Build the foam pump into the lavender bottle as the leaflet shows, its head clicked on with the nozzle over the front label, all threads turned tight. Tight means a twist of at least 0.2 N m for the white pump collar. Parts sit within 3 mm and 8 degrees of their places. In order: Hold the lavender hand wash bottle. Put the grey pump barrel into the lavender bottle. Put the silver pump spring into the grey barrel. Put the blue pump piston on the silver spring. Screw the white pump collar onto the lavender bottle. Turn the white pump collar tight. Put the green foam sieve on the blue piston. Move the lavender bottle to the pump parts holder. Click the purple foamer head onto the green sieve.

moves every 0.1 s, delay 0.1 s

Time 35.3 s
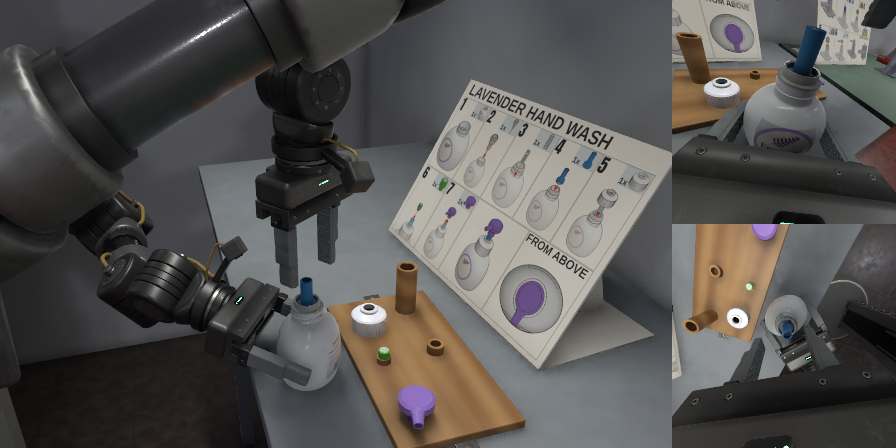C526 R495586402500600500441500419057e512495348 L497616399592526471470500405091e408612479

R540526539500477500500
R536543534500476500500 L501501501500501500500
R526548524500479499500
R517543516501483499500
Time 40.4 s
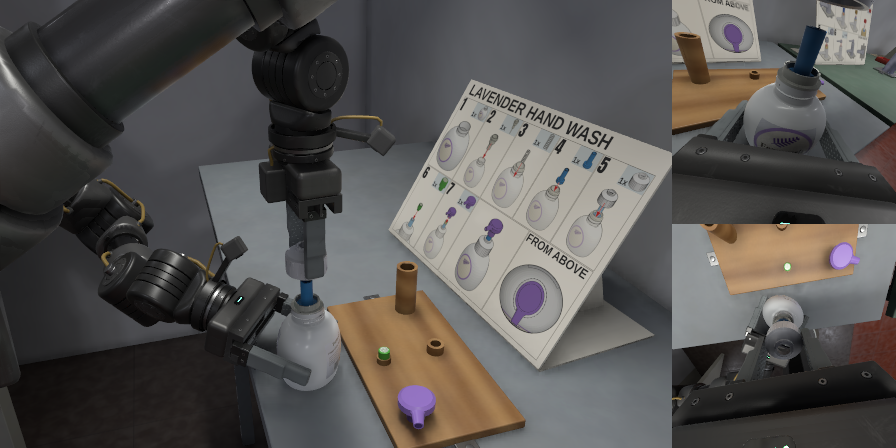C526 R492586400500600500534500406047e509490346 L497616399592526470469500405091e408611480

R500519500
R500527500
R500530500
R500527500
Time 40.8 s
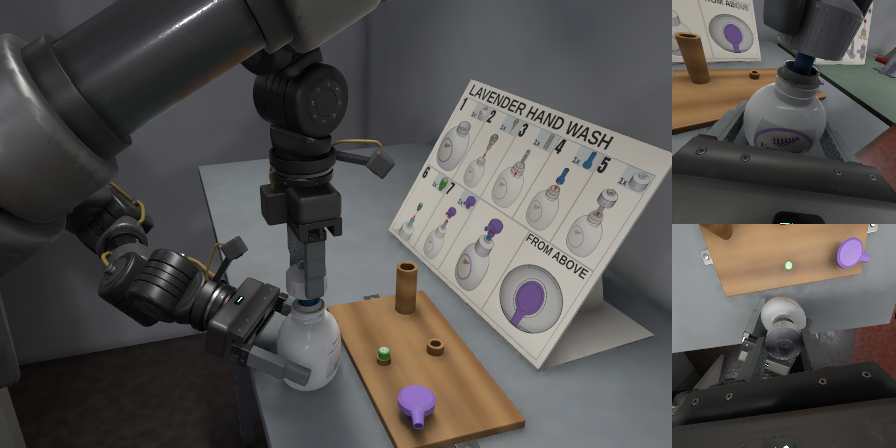C526 R492595400500600500534500406047e512496349 L497616399592526470469500405091e408611480

R501519500
R501511500e501504504
Re499499503
hold
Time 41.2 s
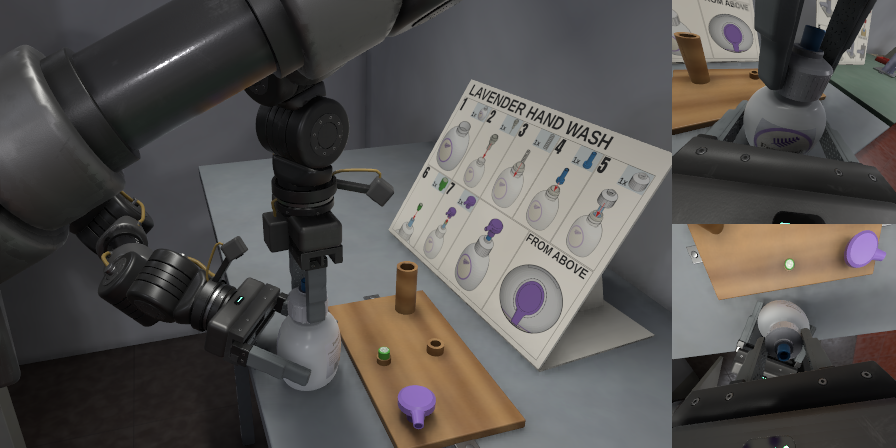C526 R493600400500600500534500406047e513499351 L497616399592526470469500405091e408611480

hold
R500500500500500500500
hold
R500500500500513500500
R500501500500535500500
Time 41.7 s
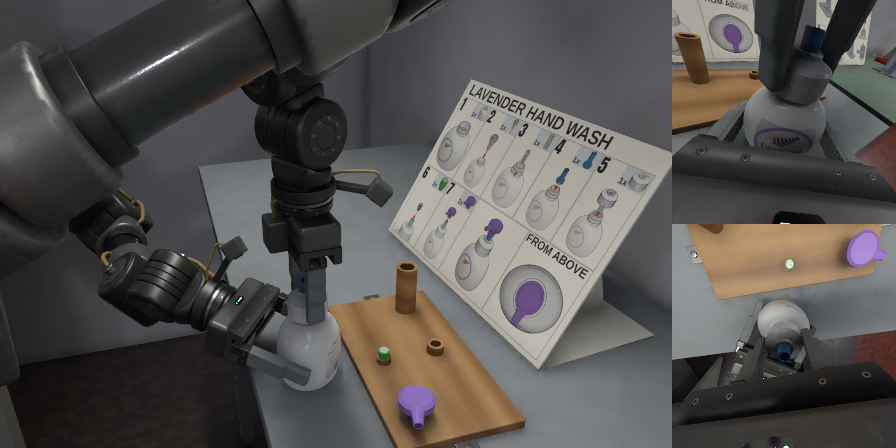C526 R492600400500600500533500406047e513499351 L497616399592526470469500405091e407611480

R500501500500553500500
R500501500500560501500
R500501500500561501500e502505498
R500501500500562500500
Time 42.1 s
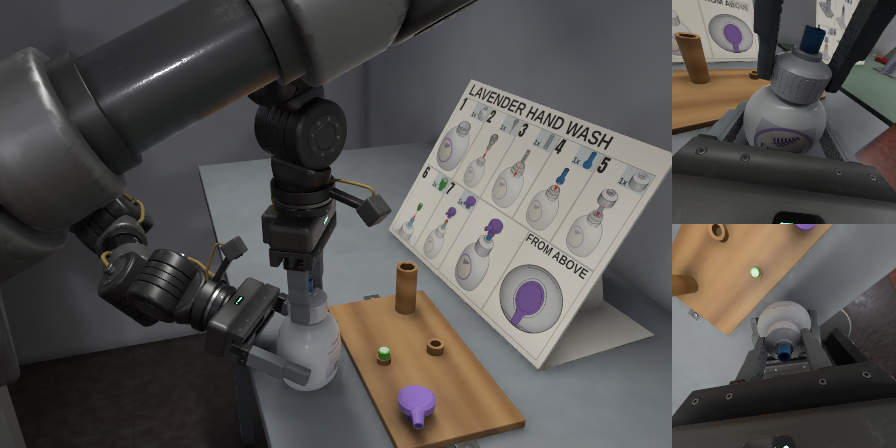C526 R492601400500600500456500410047e515502351 L496616399592526470469500405091e407611480

R500501499500563500500
R500501499500563500500
R500501499500562500500e502504500
R500501500500562500500
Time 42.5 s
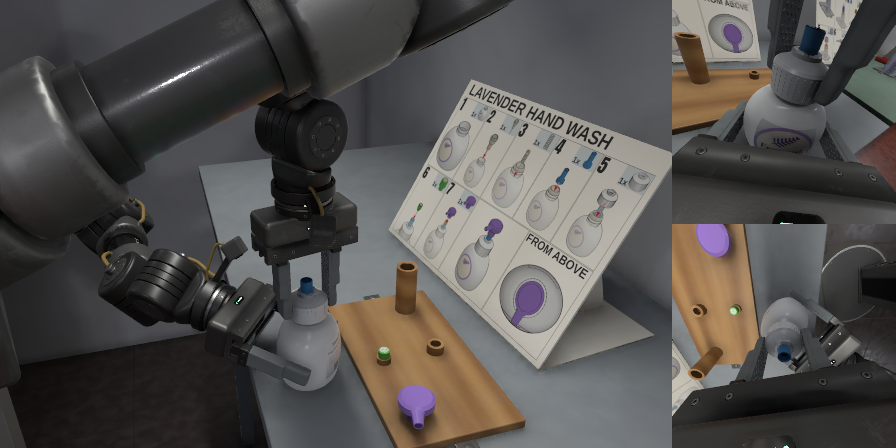C526 R492601400500600500404500473047e516504350 L497616399592526470469500405091e408611480

R500501500500562500500
R500501500500562500500e502504500
R500501500500562500500
R500501500500561500500
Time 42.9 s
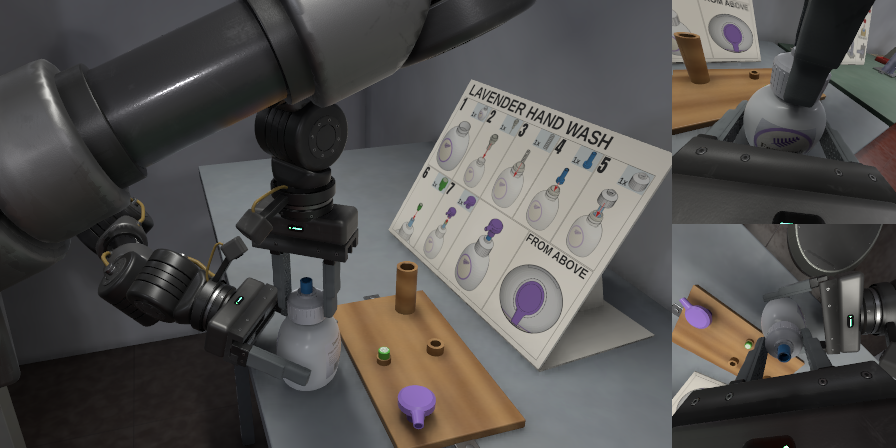C526 R492601400500600500415500553047e516505350 L497616399592526470469500405091e408611480

R500501500500562500500e502505499
R500501500500562500500
R500501500500562500500
R500501500500562500500e502504500
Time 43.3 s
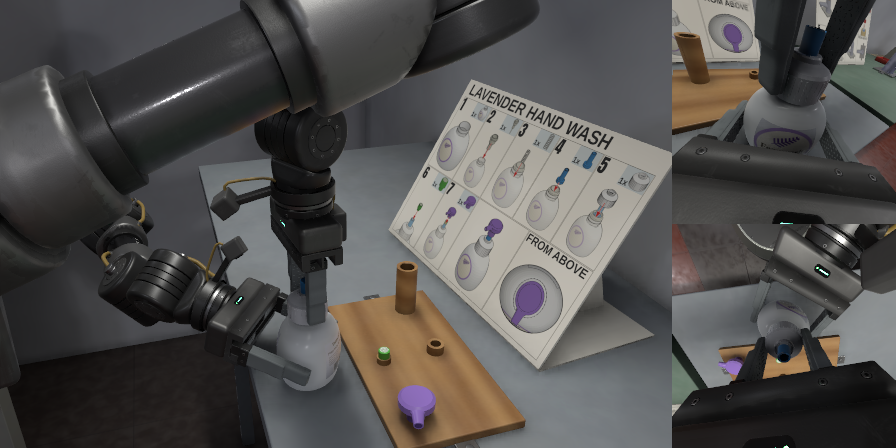C526 R492601400500600500473500596047e517507350 L497616399592526470469500405091e408611480

R500501500500563500500
R500501500500563500500
R500501500500562500500e502504499
R500501500500562500500
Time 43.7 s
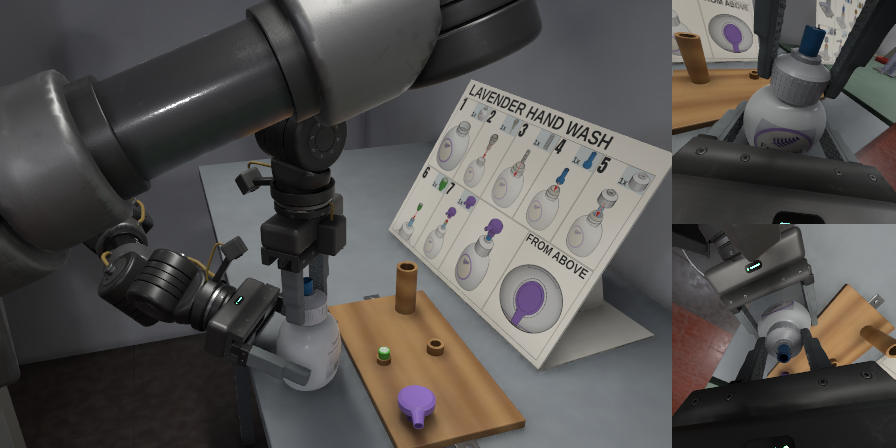C526 R492601400500600500562500579047e518509350 L497616399592526470469500405091e408611480

R500501500500562500500
R500501500500562500500e498496501
R500501500500562500500e496491502
R500501500500562500500
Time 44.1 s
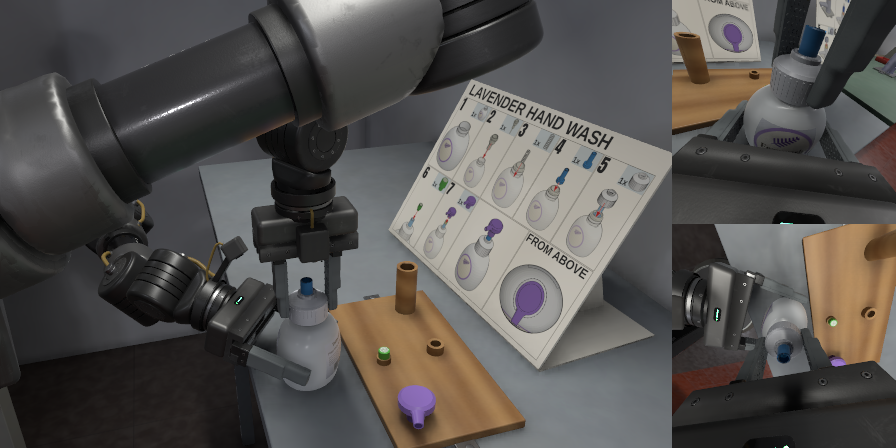C526 R492601400500600500600500507047e518508350 L497616399592526470469500405091e408611480

R500501500500550500500
R500501500500528500500
hold
hold
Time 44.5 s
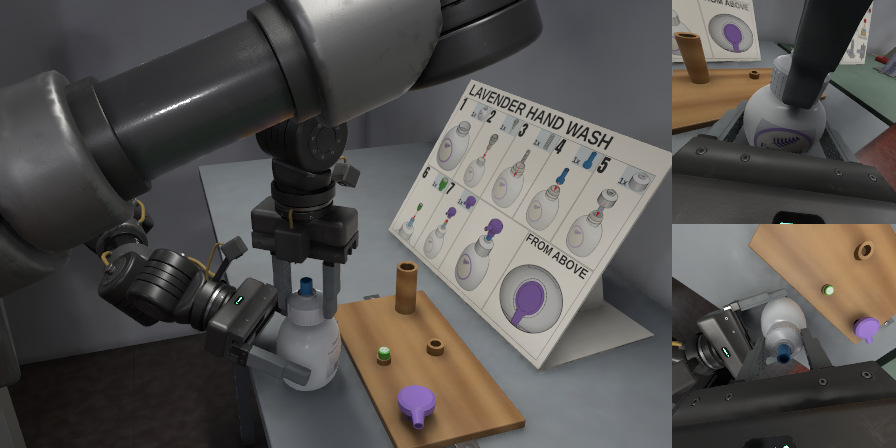C526 R492601400500600500593500462047e518509350 L497616399592526470469500405091e408611480

hold
R500500500500497500510
R500500500500492500507
R500500500500474500500e498494500
R500500500500455500500
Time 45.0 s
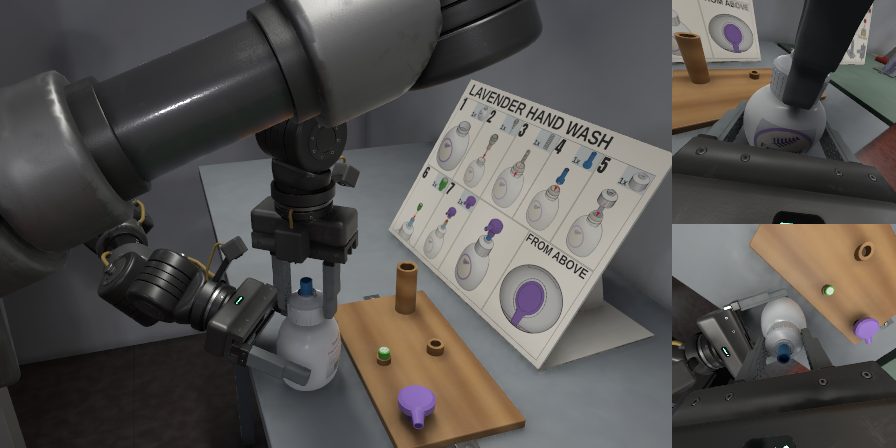C526 R492601400500600500595500469054e518508350 L497616399592526470469500405091e408611480

R500500500500442500500
R501500500500437500500
R501500500500435500500e498494500
R501500500500435500500
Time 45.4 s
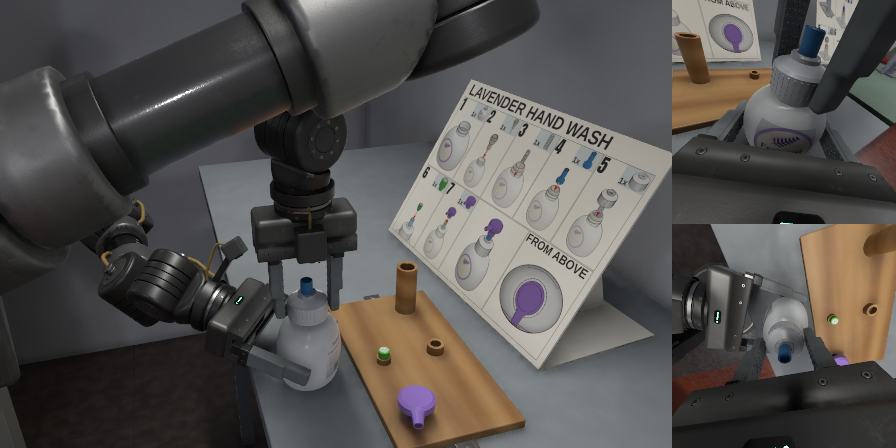C526 R492601400500600500590500544054e517507350 L497616399592526470469500405091e408611480

R500500500500435500500
R500500500500436500500e497494501
R500500500500435500500
R500500500500435500500
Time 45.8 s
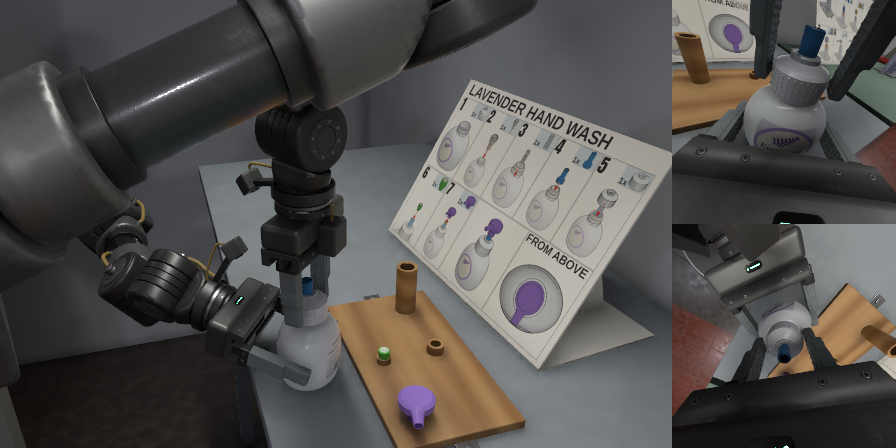C526 R492601400500600500535500594054e516505350 L497616399592526470469500405091e408611480

R500500500500435500500e498495501
R500500500500435500500
R500500501500436500500
R500500500500435500500e497495501
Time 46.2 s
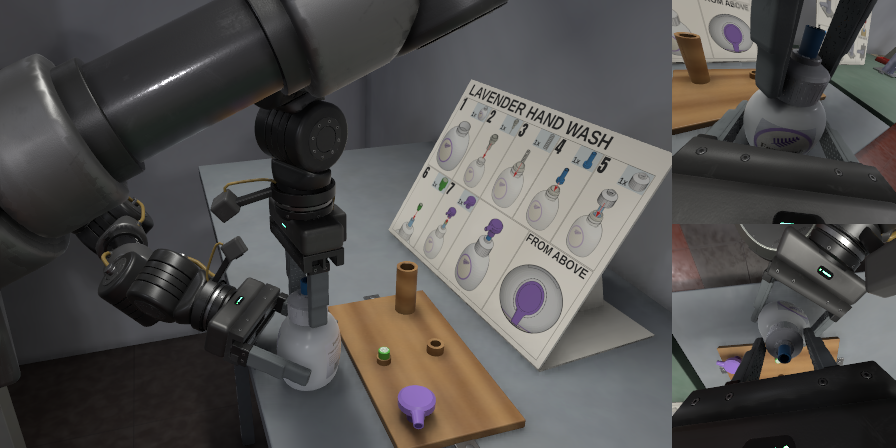C526 R492601400500600500441500581054e515503351 L497616399592526470469500405091e408611480

R501500500500435500500
R501500500500435500500
R500500500500436500500e497494501
R500500500500435500500
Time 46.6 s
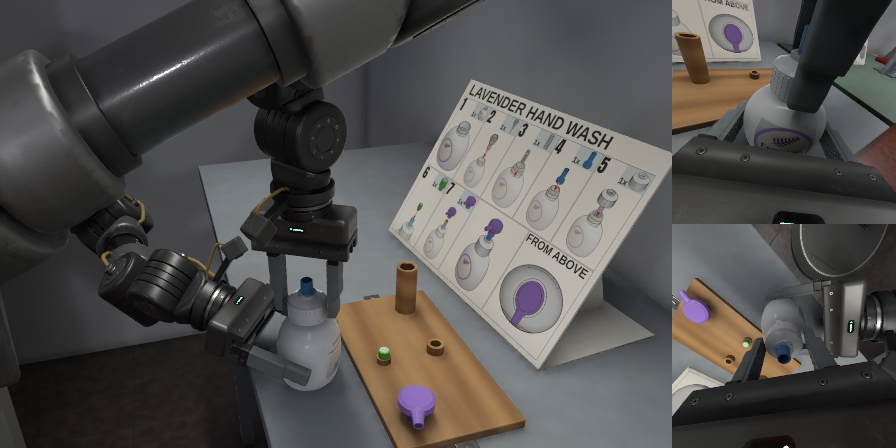C526 R492601400500600500400500507054e514501351 L497616399592526470469500405091e408611480

R500500500500435500500
R500500500500439501500e497495501
R500500500500459500500
R501500500500482500500
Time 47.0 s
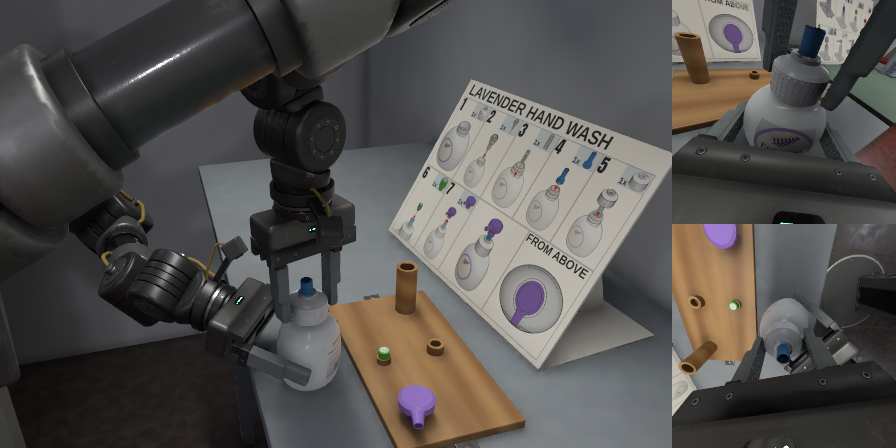C526 R492601400500600500422500437054e513499352 L497616399592526470469500405091e408611480

hold
hold
hold
R500500500500501500493
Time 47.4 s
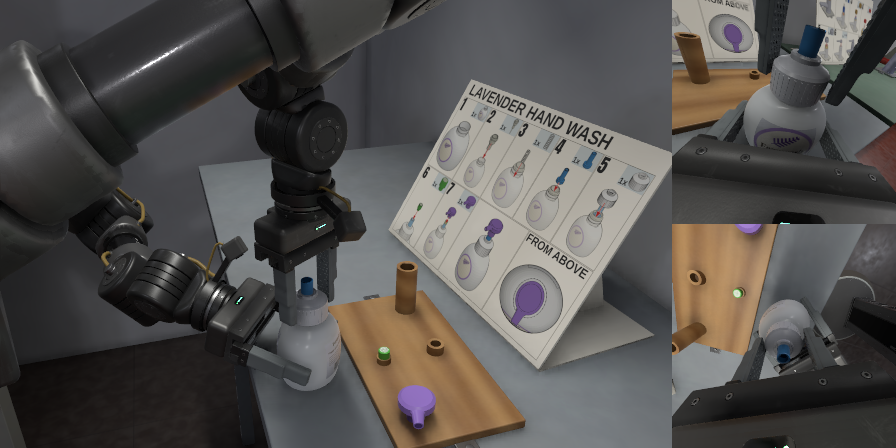C526 R492601400500600500433500425054e513499352 L497616399592526470469500405091e408611480

R500500500500502500500
R500500500500503500500
R500500500500508500493
R500500500500524500500
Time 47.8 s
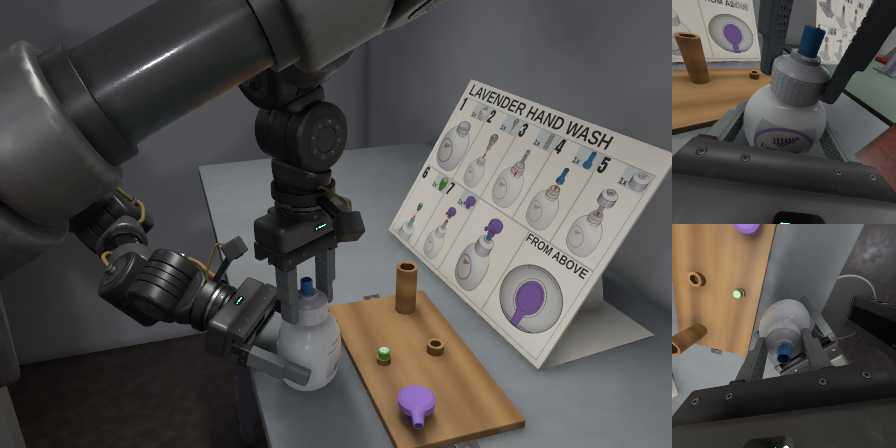C526 R492601400500600500432500427048e513499352 L497616399592526470469500405091e408611480

R500500500500543500500
R500501500500556500500
R500501500500561500500e502504499
R500501500500563500500
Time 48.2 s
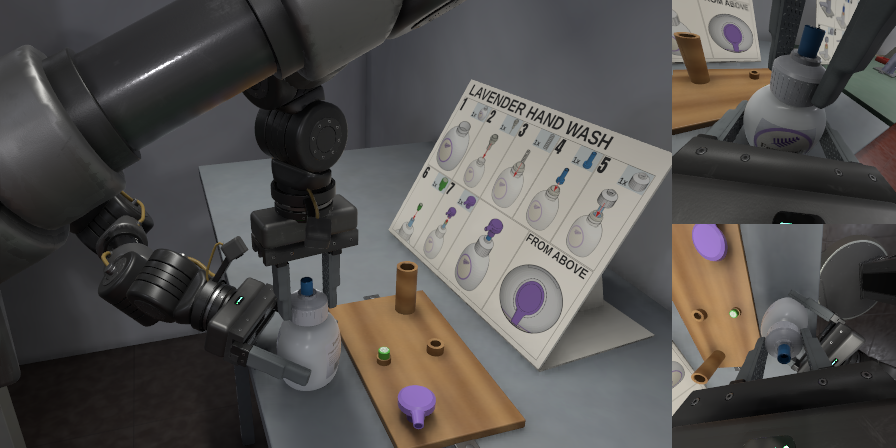C526 R492601400500600500405500467047e514500351 L497616399592526470469500405091e408611480

R500500500500563500500
R500500500500563500500e503504499
R500500500500563500500
R500500500500563500500
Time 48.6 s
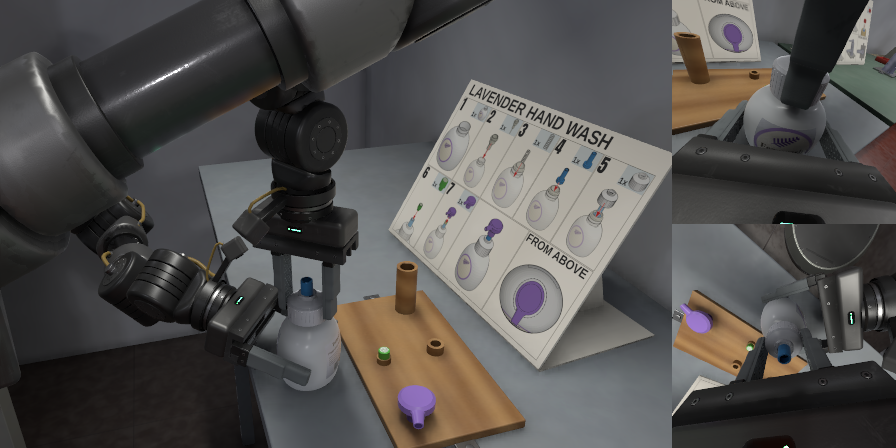C526 R493601400500600500419500559047e515502351 L497616399592526470469500405091e408611480

R500500500500564500500e502504499
R500500500500564500500
R500500500500564500500
R500500500500563500500e502504499
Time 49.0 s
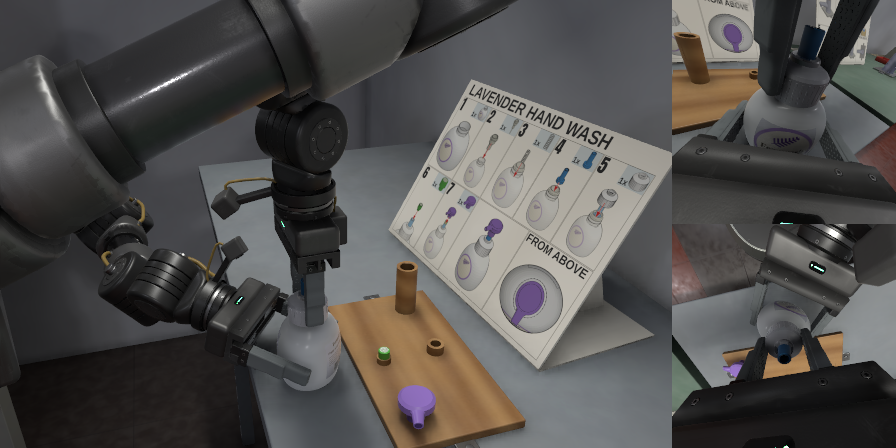C526 R492601400500600500491500600047e516505351 L497616399592526470469500405091e408611480

R500500500500563500500
R500500500500564500504
R500500500500561500500e502504499
R500500500500541500500
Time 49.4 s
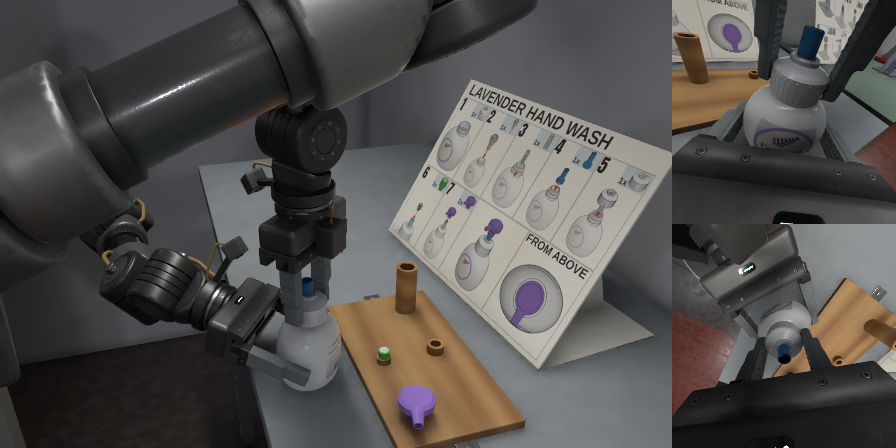C526 R492602400500600500569500573047e517507350 L497616399592526470468500405092e408611480

R500500500500518500500
hold
hold
hold
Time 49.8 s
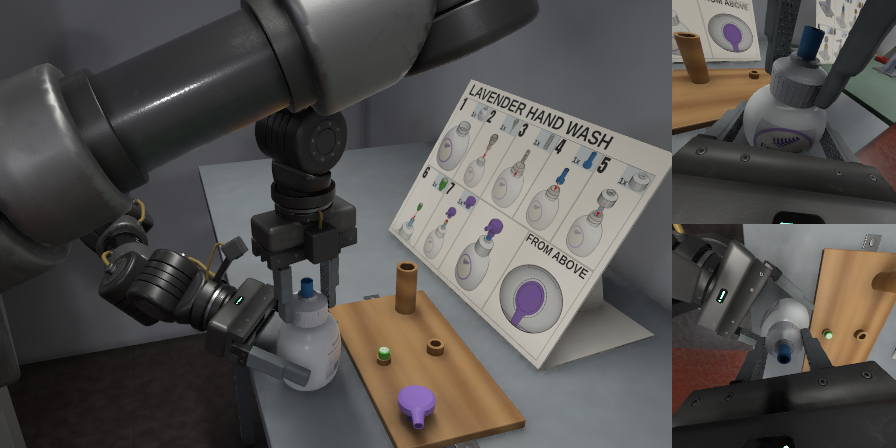C526 R492602400500600500585500553047e517507350 L497616399592526470469500405092e408611480

hold
hold
R500499500500518500500
R500499499500535500500
R500500500500547500500
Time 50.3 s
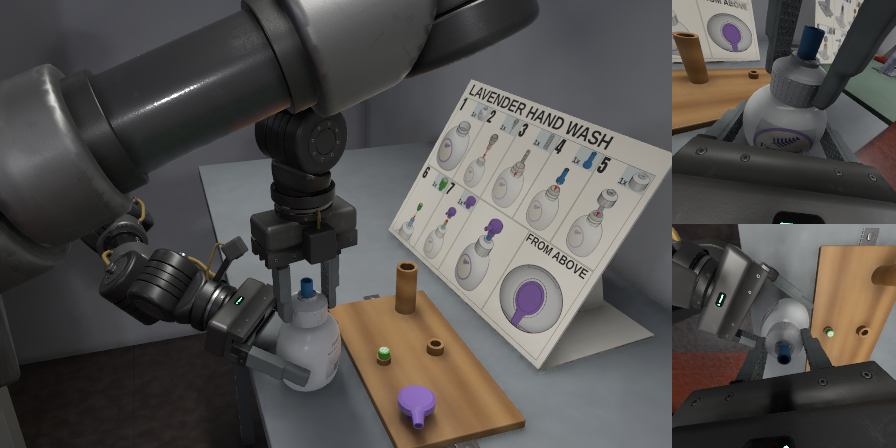C526 R492602400500600500594500535047e517507350 L496616399591526469468500405093e408610480

R500500500500545500500e501502499
R500500500500531500500
R500500500500515500500
hold
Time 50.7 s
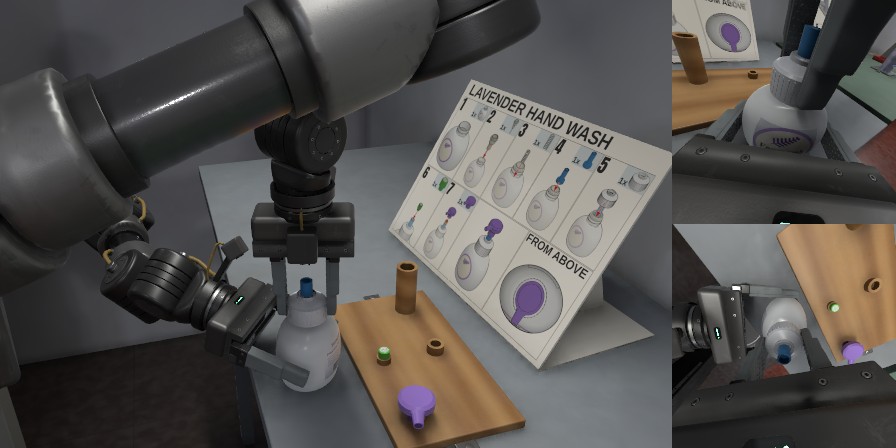C526 R492601400500600500600500496047e517508350 L496616399591526468467500406094e408610481

hold
R501500500500502500511
hold
hold
hold
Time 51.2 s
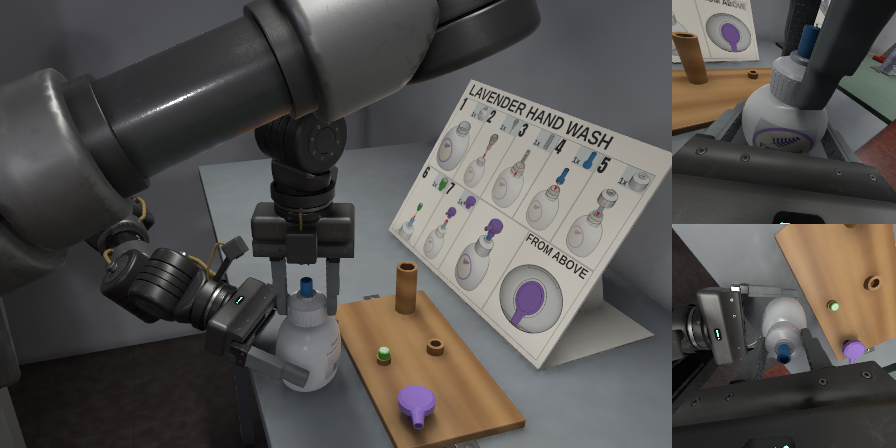C526 R492601400500600500600500494055e517508350 L497616399591526469468500405095e408610481

hold
hold
R500495500500499500500
R500488500500497500500
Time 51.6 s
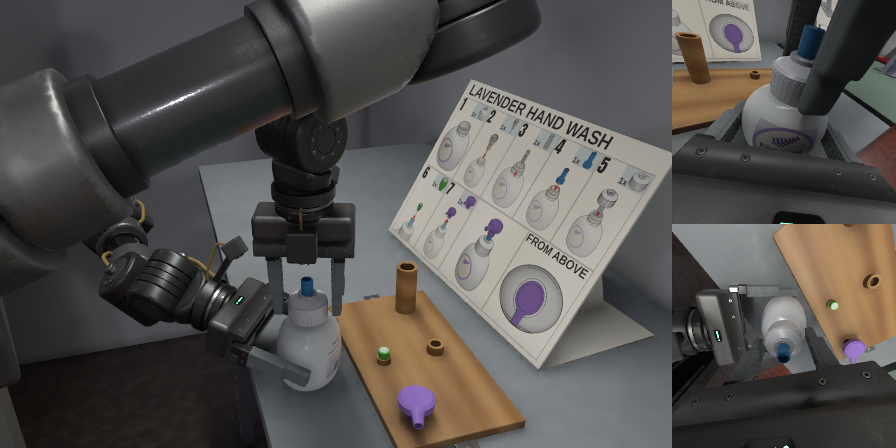C526 R493601400500600500600500494058e517508350 L497616399592526470469500405095e408611480

R500474500500492500500
R502462500500486500500
R515462501500474500500e492472485
R530472501500461500500e494479484
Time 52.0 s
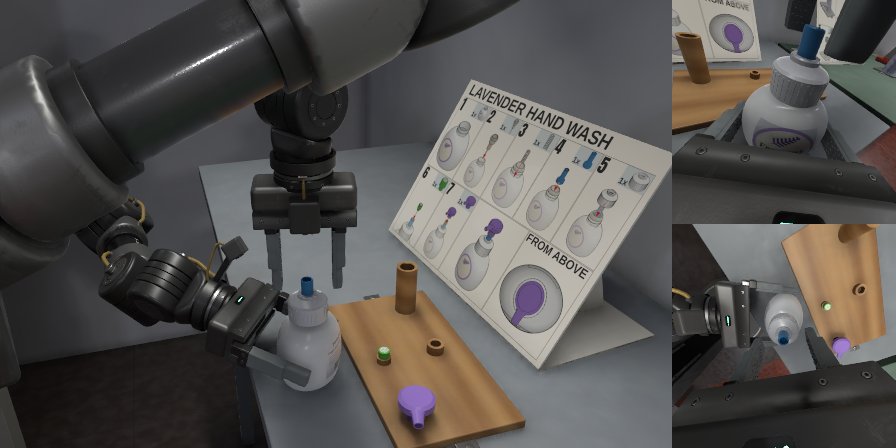C526 R493590400500600500600500507058e516502347 L497616399592526470469500405095e408611480

R539497502500449500500e501496489
R540521502500444500500e506512497
R536540501500442500500e509521504
R531547501500443500500
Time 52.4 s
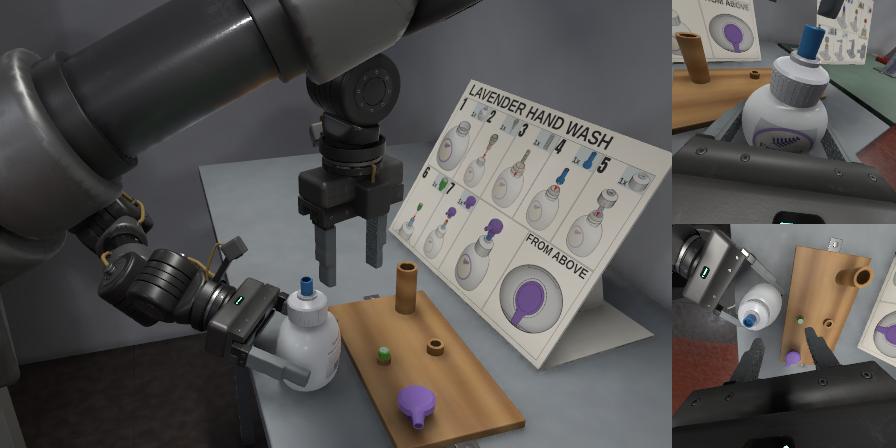C526 R509593400499600500567500574058e516501343 L497616399592526470469500405095e408611480

R522546501500449499500
R514540501501458499500
R506529501501470499500
R502519500500481500500
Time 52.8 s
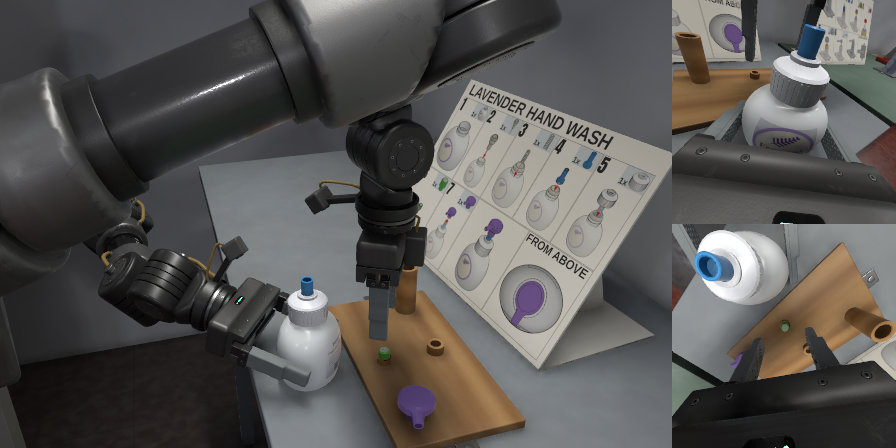C526 R516609401500600500515500599058e519510346 L497616399592526470469500405095e408611480

R500508500500491500500
hold
R500500500
hold
hold
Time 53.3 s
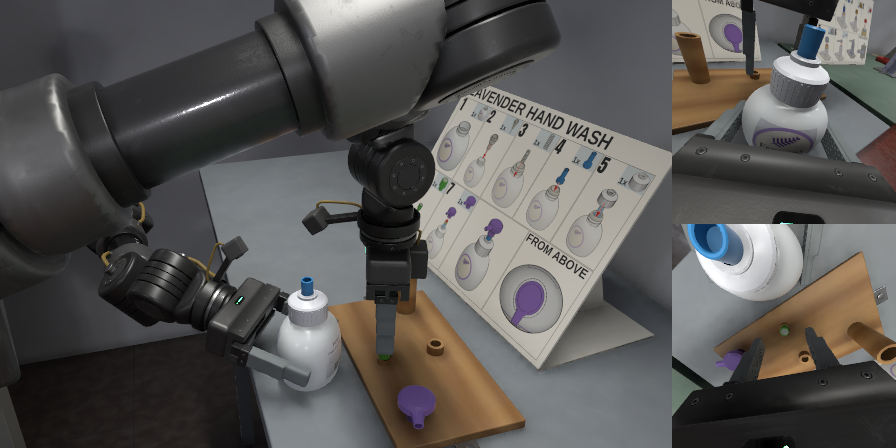C526 R516611401500600500507500600058e519511347 L497616399592526470469500405095e408611480

R500504500500500500467
R500508501
R500514501
R500517501
R499517500
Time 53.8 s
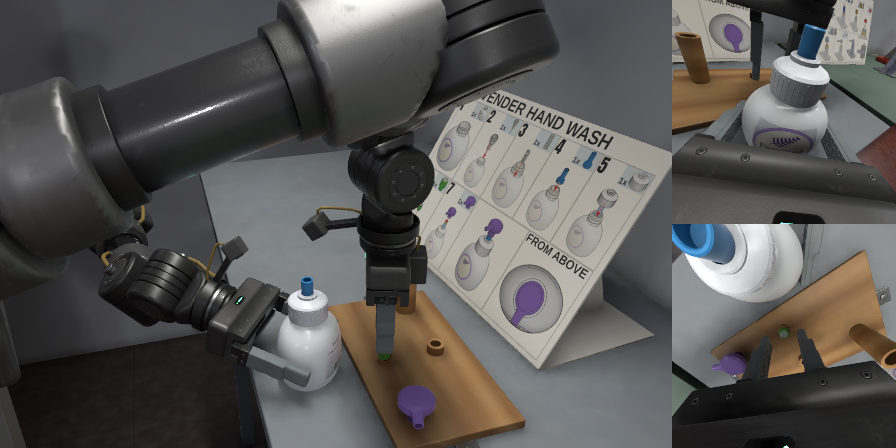C526 R516615401500600500507500600025e520514348 L497616399592526470469500405095e408611480

R500512500
R500506500
hold
hold
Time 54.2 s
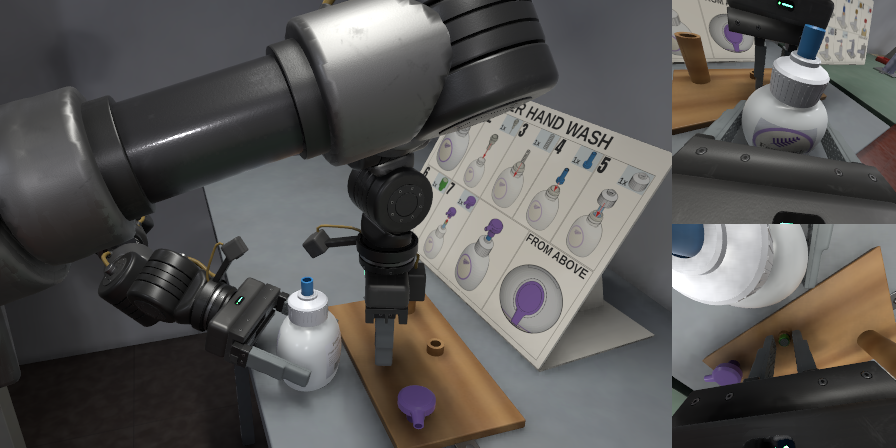C526 R515619401500600500507500600025e521517349 L497616399592526470469500405095e408611480

R500500500500500500495
hold
R500500500500500500495
R500500500500500500495
R500500500500500500495
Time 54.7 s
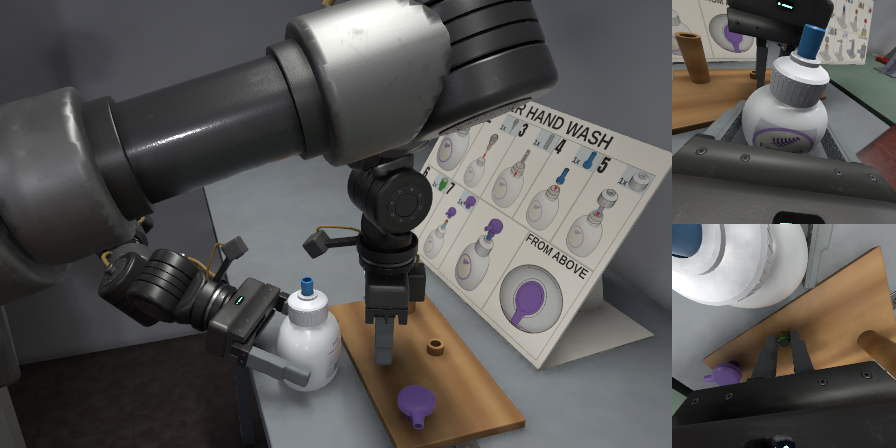C526 R515619401500600500507500600018e521517349 L497616399592526470469500405095e408611480

R500500500500500500495
R500500500500500500495
hold
R500499500500500500496
R500495500500500500504
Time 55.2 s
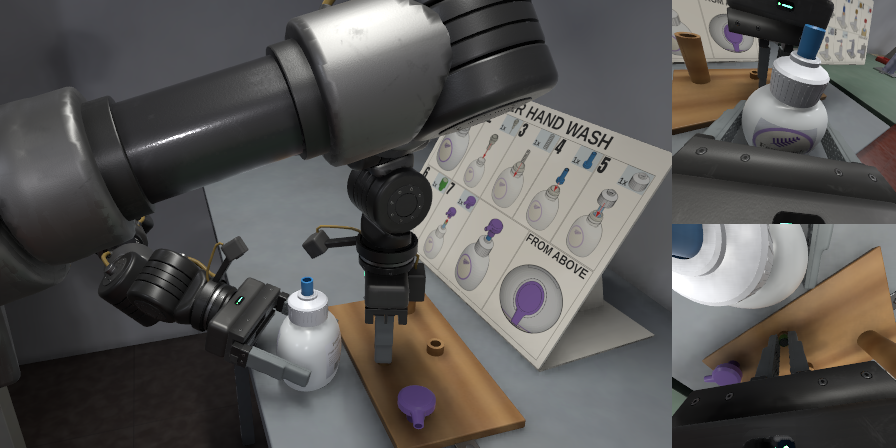C526 R515619401500600500507500600014e521517349 L497616399592526470469500405095e408611480

R500488500
R500475500e495480496
R500462500e492471494
R498447500e489462491
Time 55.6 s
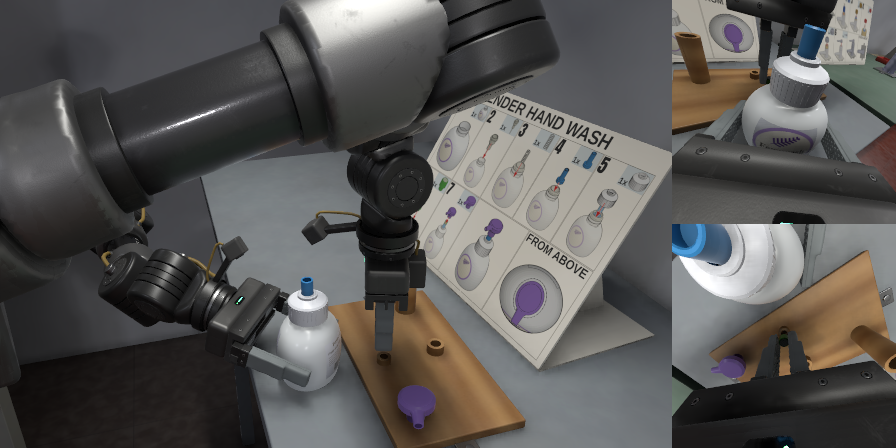C526 R515610401500600500507500600014e519510347 L497616399592526470469500405095e408611480

R492439500e486459489
R477442499
R460453498
R452472498
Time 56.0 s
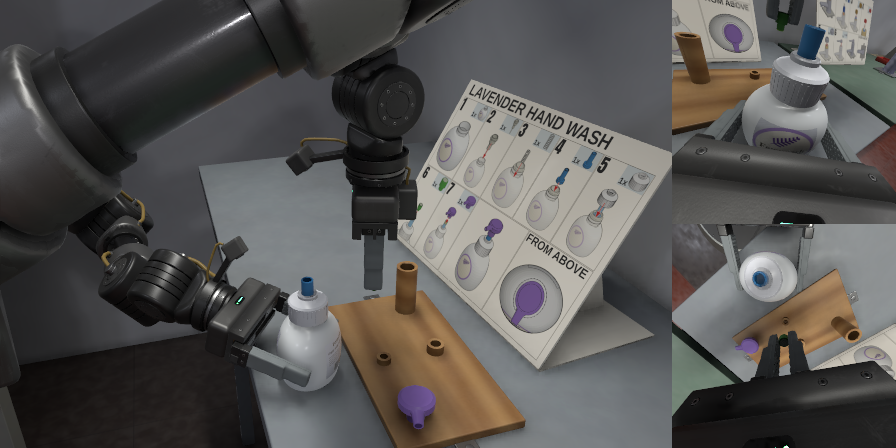C526 R507588401500600501507499600014e513495343 L497616399592526470469500405095e408611480

R455487499
R467498499
R480501500
R490502500
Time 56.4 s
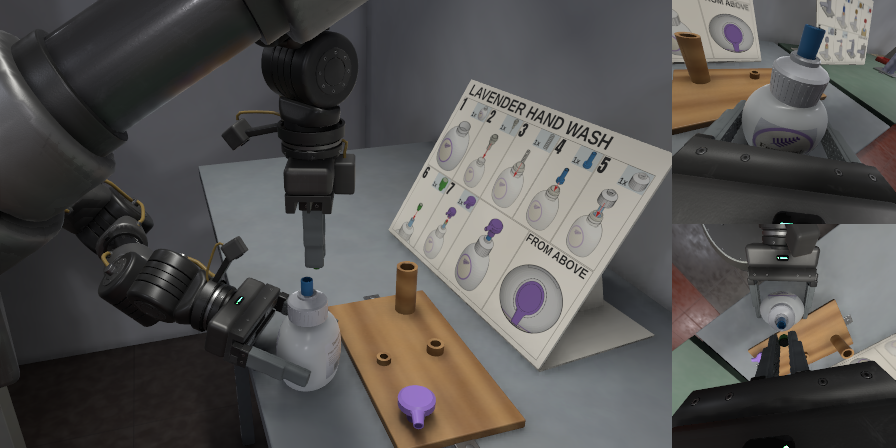C526 R494585400500600500507500600014e511492345 L497616399592526470469500405095e408611480

R496501500500500500500
hold
hold
hold
R501503500
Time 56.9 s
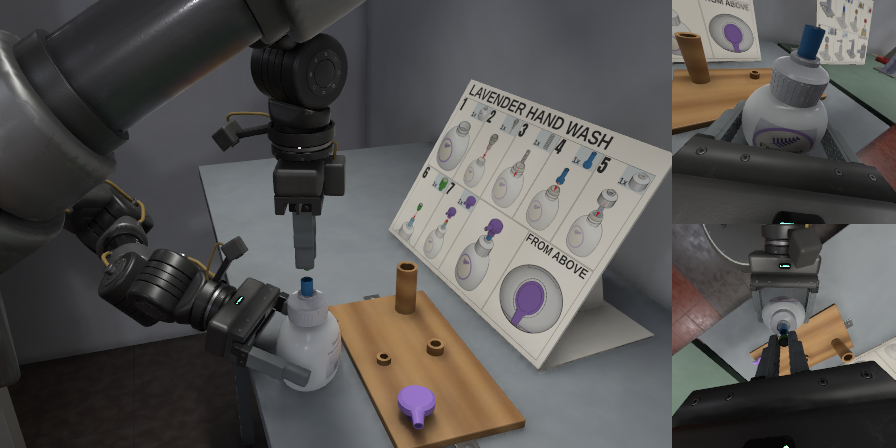C526 R492585400500600500507500600014e511492346 L497616399592526470469500405095e408611480

R501506501
R501510501
R500512500e502505505
R500511500e501504504
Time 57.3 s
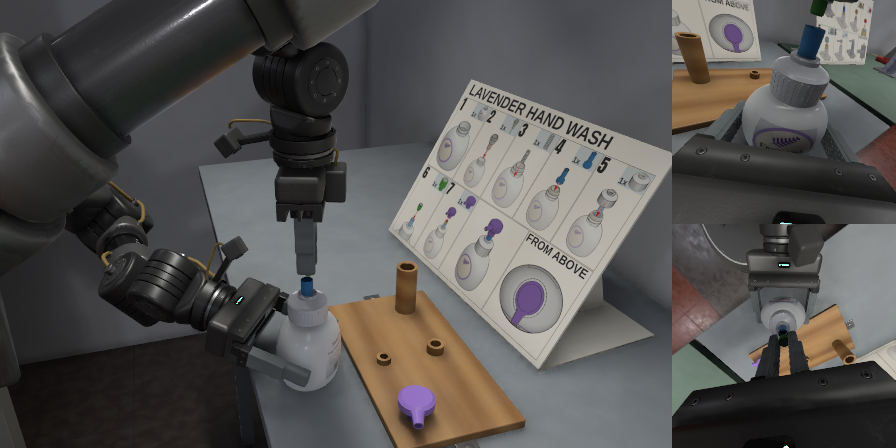C526 R493588401500600500507500600014e512493347 L497616399592526470469500405095e408611480

R500508500
hold
hold
hold
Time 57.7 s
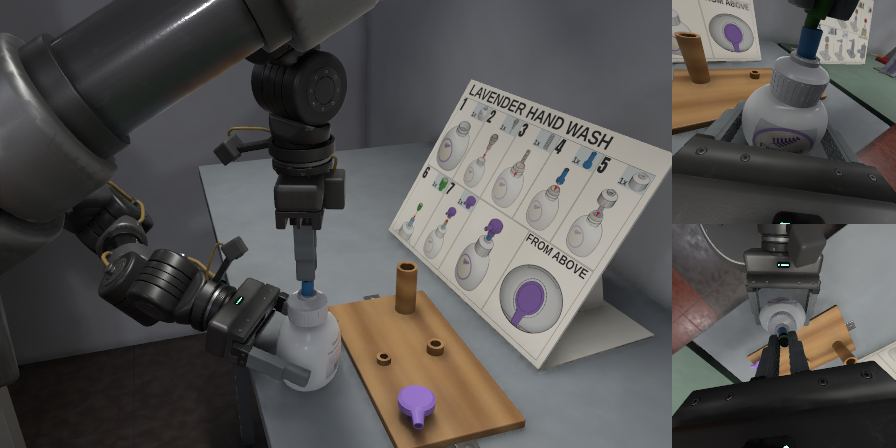C526 R493589401501600501507499600014e512494347 L497616399592526470469500405095e408611480

R501503499
R501501499
R501498499
R500495499
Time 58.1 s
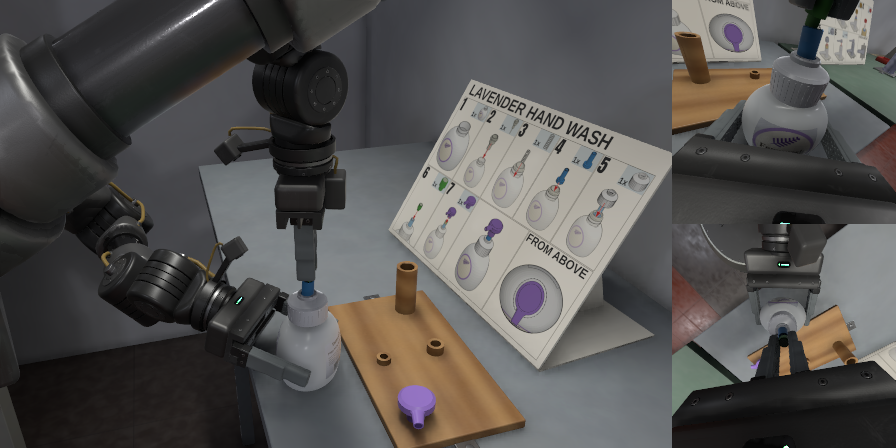C526 R493589401500600500507500600014e512494347 L497616399592526470469500405095e408611480

R500494499
R499495499
R499497500
hold
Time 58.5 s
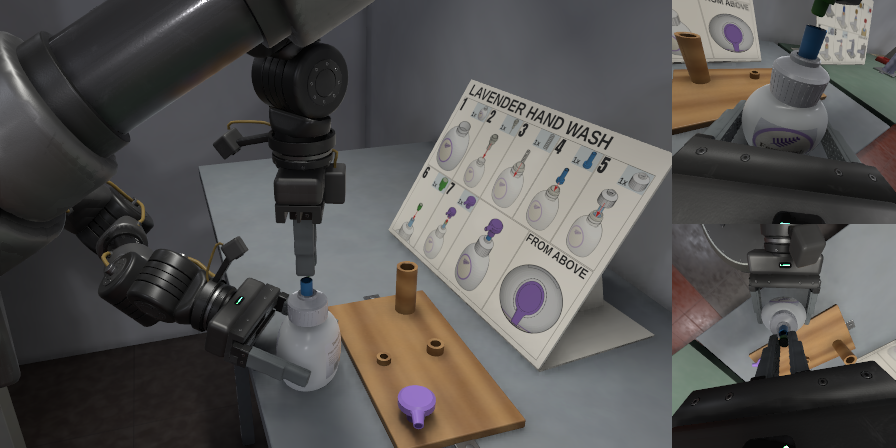C526 R492587400500600500507500600014e511493347 L497616399592526470469500405095e408611480

hold
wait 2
R500500500500500502500
R500500500500500505500
R501501500501500510500
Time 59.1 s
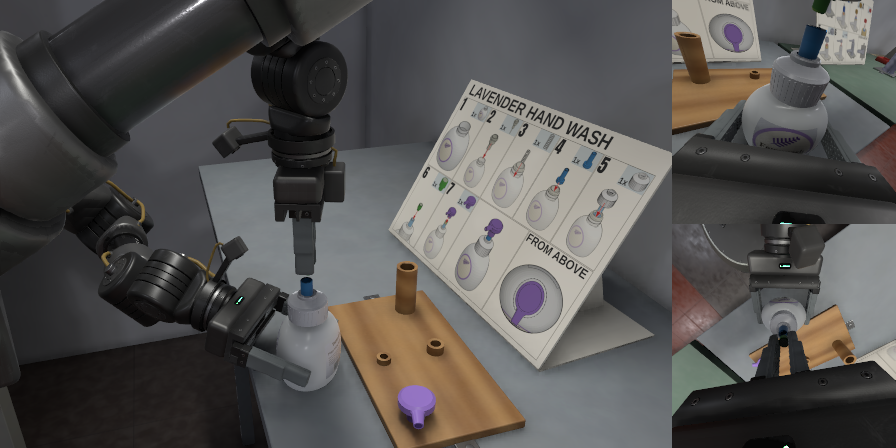C526 R492587400499600500507500600014e512493346 L497616399592526470469500405095e408611480

R501501499501500513500
R501501499501500512500
R500500500500500509500
R499502500
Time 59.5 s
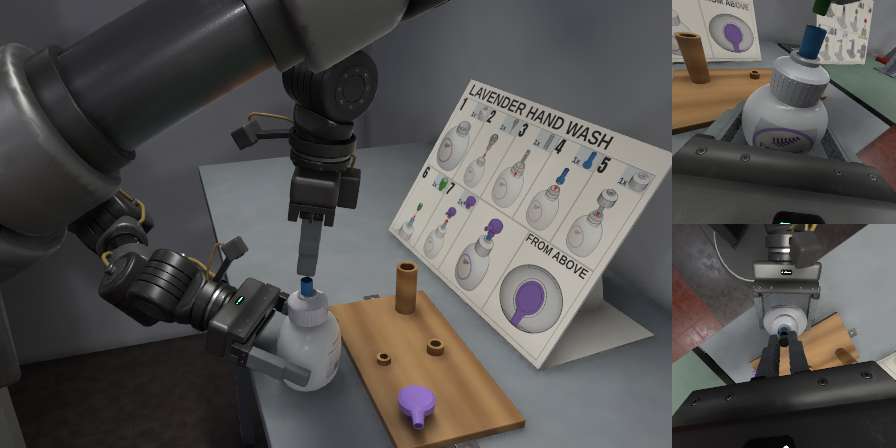C526 R493587400485599501507500600014e515497341 L497616399592526470469500405095e408611480

R500503501
R500506500
R500507500
R500507500
